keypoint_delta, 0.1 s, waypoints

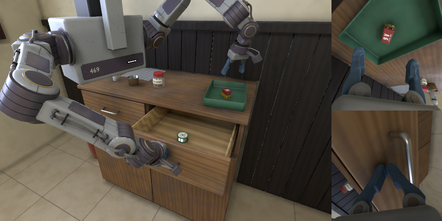R -13 448 496, 34 65 68, -30 76 -58, 0. L 282 245 782, -7 97 25, -96 0 -27, 72. Base. Camera 548, -1 48 88, 100 2 0

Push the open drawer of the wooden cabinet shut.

R547500593500500500500500500 L500501500 B500500500
